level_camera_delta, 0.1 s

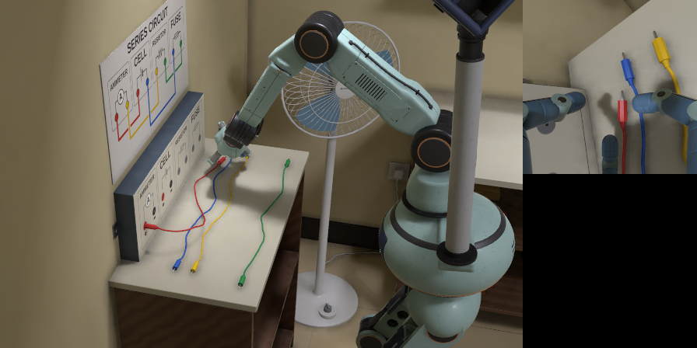R -87 1074 1813, -23 68 69, 27 73 -63, 52, tips 0 -36 140, 29 17 136, -28 17 136. Base. Camera 1122, 1 54 84, 100 -2 0

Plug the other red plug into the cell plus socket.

R501503498491517500483t500509493i492495496m508495496 B500500500
